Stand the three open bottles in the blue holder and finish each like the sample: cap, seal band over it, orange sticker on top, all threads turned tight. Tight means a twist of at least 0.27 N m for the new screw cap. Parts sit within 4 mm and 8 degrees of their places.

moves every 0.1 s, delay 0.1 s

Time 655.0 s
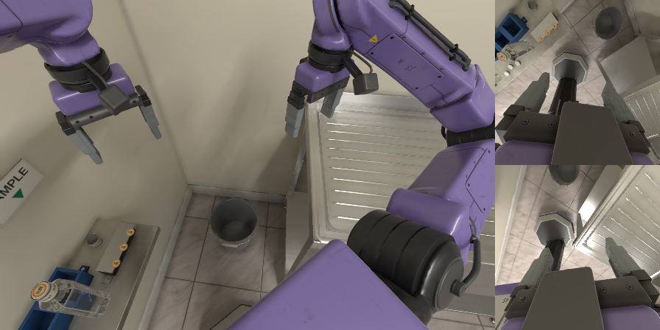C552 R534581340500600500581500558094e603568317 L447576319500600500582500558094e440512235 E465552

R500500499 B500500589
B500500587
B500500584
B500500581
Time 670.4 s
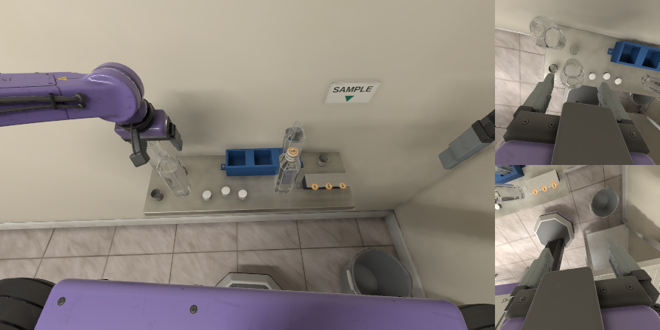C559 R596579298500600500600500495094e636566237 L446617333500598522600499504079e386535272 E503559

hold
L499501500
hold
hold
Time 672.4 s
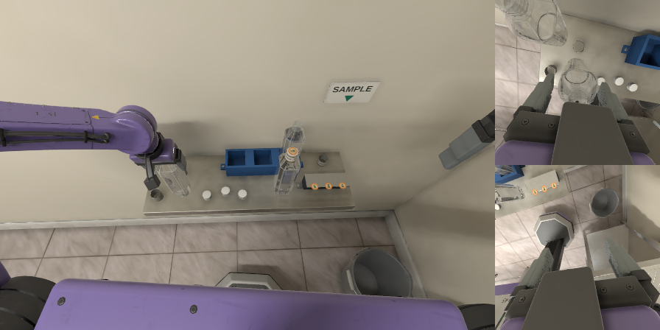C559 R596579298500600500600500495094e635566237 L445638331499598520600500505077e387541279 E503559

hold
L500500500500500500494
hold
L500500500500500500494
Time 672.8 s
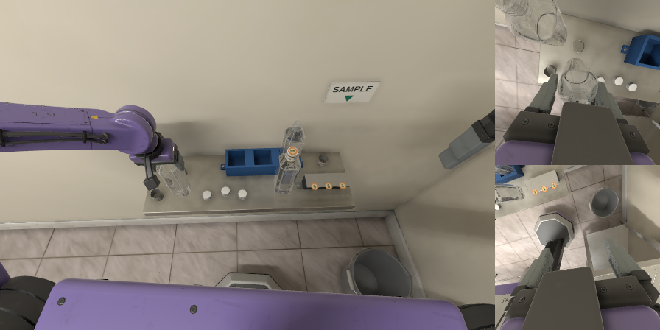C559 R596579298500600500600500495094e636566237 L445638331500598520600499505067e387541278 E503559

hold
L500499500500500500494
hold
L500499500500500500494
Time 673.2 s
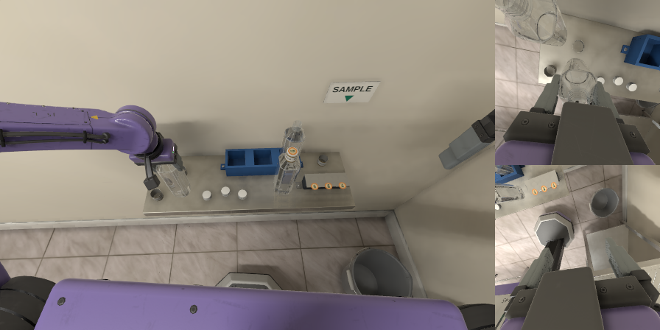C559 R596579298500600500600500495094e636566237 L445638331499598520600500505058e387541279 E503559

hold
hold
hold
hold
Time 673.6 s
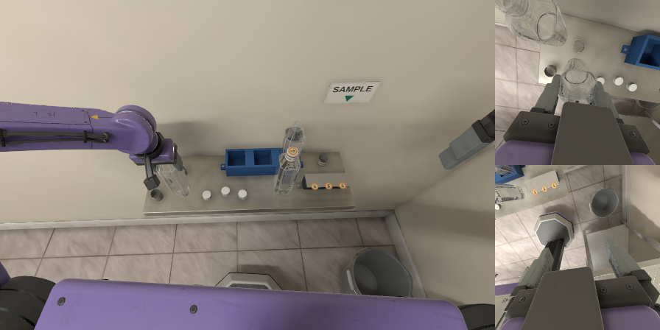C559 R596579298500600500600500495094e636566237 L445638331499598520600500505057e387541279 E503559

hold
hold
hold
L500499499
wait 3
L502487500
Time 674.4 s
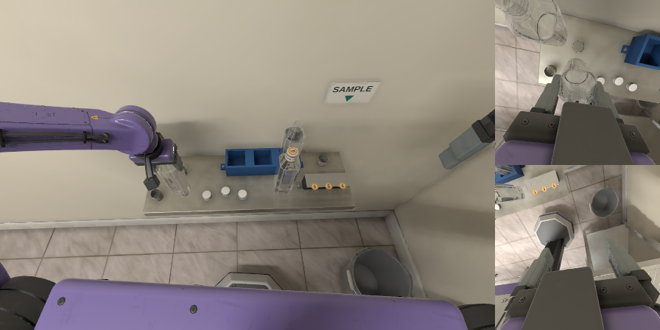C559 R596579298500600500600500495094e636566237 L445638331499598520600500505057e387541278 E503559

L506476502e501492494
L518464506e510484500
L532460511501500500504e521478509
L545461515e534475519
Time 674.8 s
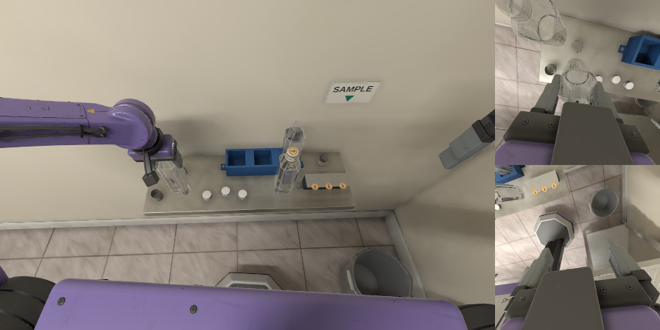C559 R596579298500600500600500495094e636566237 L447633332500598520600499505057e387539277 E503559

L554467518501501500500e543476525
L559473519e549480529
L562478520e552484529
L563482520e553489529
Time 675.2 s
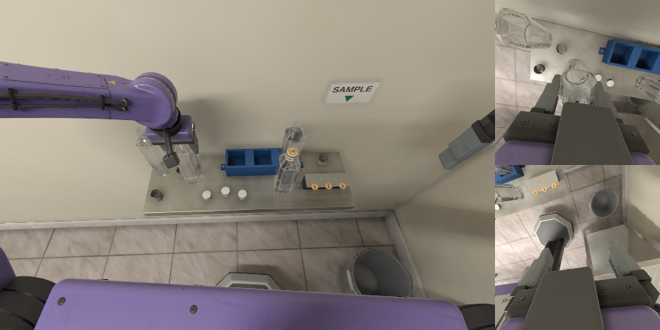C559 R596579298500600500600500495094e635566237 L461623337499598520600500505057e399532284 E503559

L563484520e554493527
L563487521e555498525
L563489521e555501523
L564492521e556505521
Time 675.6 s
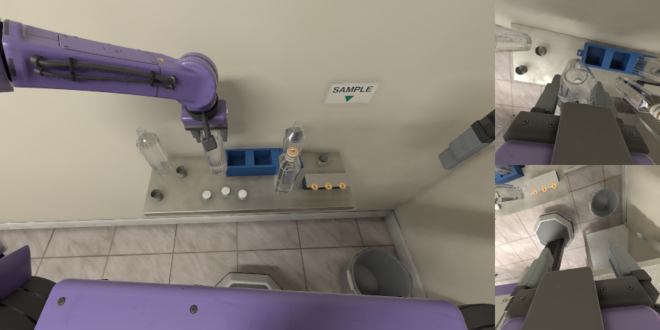C559 R596579298500600500600500495094e636566237 L480618343499598520600500504057e415529293 E503559

L563493521e556509520
L562497521
L559500520501501499500
L549505517
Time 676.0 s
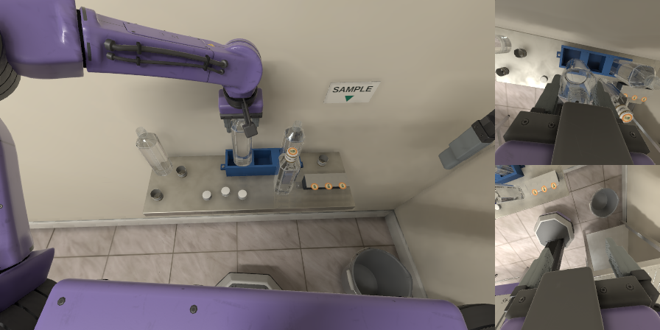C559 R596579298500600500600500495094e635566237 L502617351499598520600500504057e437533301 E503559

L538507513
L522506508
L510503504500500500500
hold
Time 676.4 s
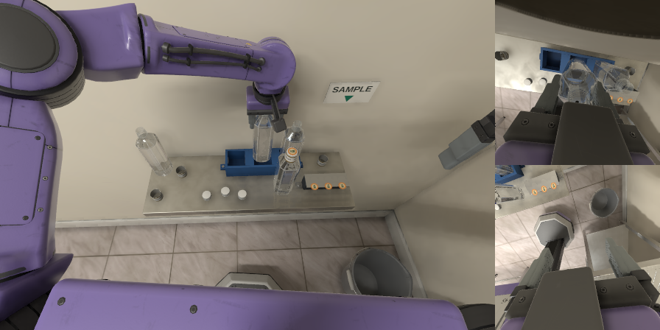C559 R595580298500600500600500495094e635566237 L514619354500598520600499503057e446536303 E503559

hold
hold
hold
hold
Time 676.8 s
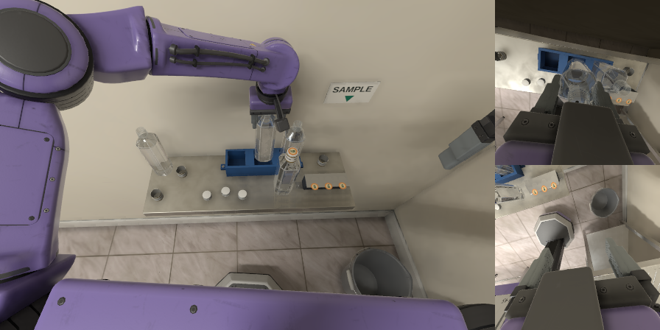C559 R596579298500600500600500495094e636566237 L514619355500598520600499503057e447537303 E503559

hold
hold
L499498500
hold
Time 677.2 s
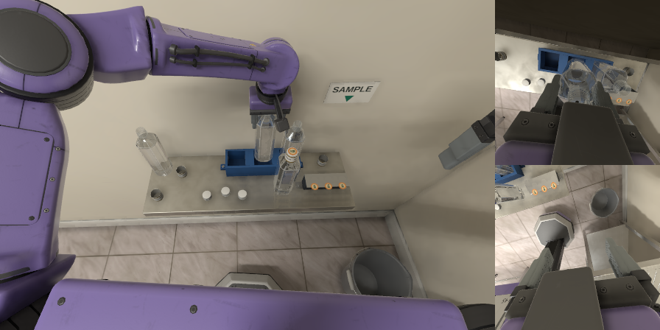C559 R596579298500600500600500495094e635566237 L514619355500598520600499503057e447537303 E503559

hold
L499503500501499500500
L500507500502499500500
L500511500502499501500e503505502
